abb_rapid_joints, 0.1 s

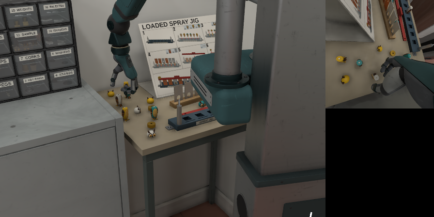R joints -39 57 82 41 159, 530 374 76, 30 52 -80, -41 -69 -59, 27, tips 15 30 125, 23 72 99, 5 72 105. Torso joints 720. Base. Camera -708 412 551, 90 -15 -42, -17 -98 -2
MoveAbsJ [-38.6,57.3,81.9,41.3,158.8], vmax, fine, tool0;
g_MoveTo 27.1;
Set_thumb [15.3,30.0,124.5];
Set_index [23.2,72.4,99.4];
Set_middle [4.8,71.9,105.0];
Set_torso [719.9];
Set_base [0.0,0.0,0.0];

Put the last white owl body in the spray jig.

MoveAbsJ [-39.1,58.3,80.3,41.5,160.3], vmax, fine, tool0;
g_MoveTo 26.9;
Set_thumb [15.3,30.1,124.5];
Set_index [23.2,72.5,99.3];
Set_middle [4.8,71.8,105.1];
